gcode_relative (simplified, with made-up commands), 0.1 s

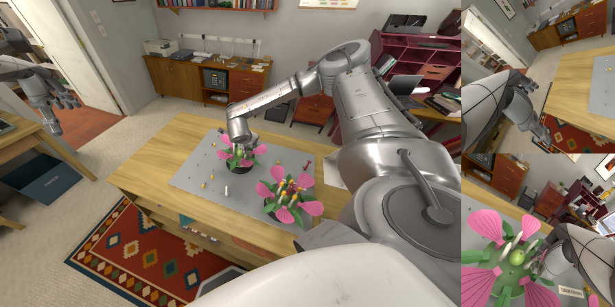R 581 -330 144, 2 -1 -100, 49 -87 2, 5, tips 16 35 134, 17 64 135, 7 49 69, -11 46 61. L 587 192 483, 0 0 -100, -100 0 0, 104, tips 9 10 133, 25 -112 135, 6 -113 135, -11 -113 131. Base. Head -25 47. Camera 129 -34 693, 62 -29 -73, -42 -91 0

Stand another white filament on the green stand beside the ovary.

T1 G91 G1 X-0.9 Y0.7 Z11.0 A0.0 B0.0 C0.0 S20.9
T1 M100 (thumb) -0.1 -1.1 0.1
T1 M100 (index) -0.1 2.1 0.1
T1 M100 (middle) 0.0 -0.9 1.3
T1 M100 (ring) 0.0 -0.4 1.9
T2 G91 G1 X-0.1 Y-0.3 Z0.1
